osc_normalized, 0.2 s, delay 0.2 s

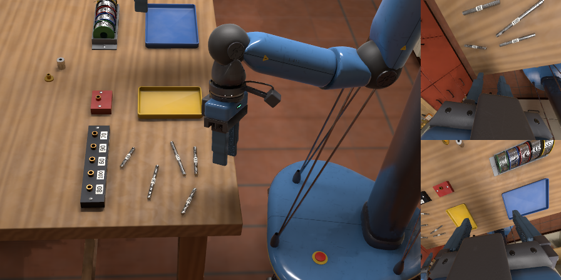R 630 4 192, 0 0 -100, 0 -100 0, 94. L 410 387 88, -6 30 -95, -39 -89 -26, 34. Camera 420 1193 925, 2 -71 -71, -99 -8 6

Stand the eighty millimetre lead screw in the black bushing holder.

[0.001, 0.000, 0.000, 0.000, 0.000, 0.000, -1.00, 0.104, -0.107, -0.046, 0.213, 0.312, -0.305, 0.33]
